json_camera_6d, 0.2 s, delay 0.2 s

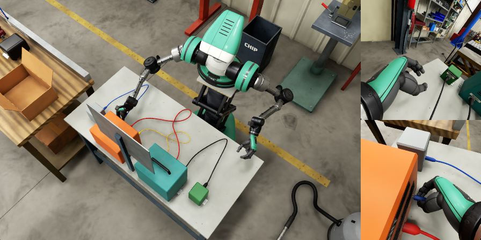R -413 6 2147, -9 86 51, -69 -42 59, 8, tips 10 37 123, 21 59 125, 7 61 126, -10 43 56, -22 42 51. L 367 205 1876, -73 61 32, -45 -77 45, 28, tips 15 -26 124, 24 -69 125, 6 -68 125, -10 -40 66, -22 -39 59. Base. Camera 1936, -1 -49 -87
{"right": {"position": [-0.413, 0.006, 2.147], "rotation": [-0.719, 0.298, -0.627, -0.689, -0.422, 0.590], "gripper": 0.008, "thumb": [0.010, 0.037, 0.123], "index": [0.021, 0.059, 0.125], "middle": [0.007, 0.061, 0.126], "ring": [-0.010, 0.043, 0.056], "little": [-0.022, 0.042, 0.051]}, "left": {"position": [0.367, 0.205, 1.876], "rotation": [-0.518, -0.183, -0.835, -0.447, -0.775, 0.447], "gripper": 0.028, "thumb": [0.015, -0.026, 0.124], "index": [0.024, -0.069, 0.125], "middle": [0.006, -0.068, 0.125], "ring": [-0.010, -0.040, 0.066], "little": [-0.022, -0.039, 0.059]}, "base": [0.000, 0.000, 0.000]}

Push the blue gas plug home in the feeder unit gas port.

{"right": {"position": [-0.417, 0.018, 2.143], "rotation": [-0.718, 0.301, -0.628, -0.691, -0.416, 0.591], "gripper": 0.000, "thumb": [0.025, 0.075, 0.102], "index": [0.020, 0.039, 0.116], "middle": [0.005, 0.037, 0.112], "ring": [-0.011, 0.043, 0.056], "little": [-0.021, 0.042, 0.051]}, "left": {"position": [0.365, 0.207, 1.876], "rotation": [-0.519, -0.181, -0.835, -0.447, -0.775, 0.446], "gripper": 0.028, "thumb": [0.014, -0.026, 0.124], "index": [0.023, -0.069, 0.125], "middle": [0.006, -0.068, 0.125], "ring": [-0.010, -0.040, 0.065], "little": [-0.021, -0.039, 0.060]}, "base": [0.000, 0.000, 0.000]}
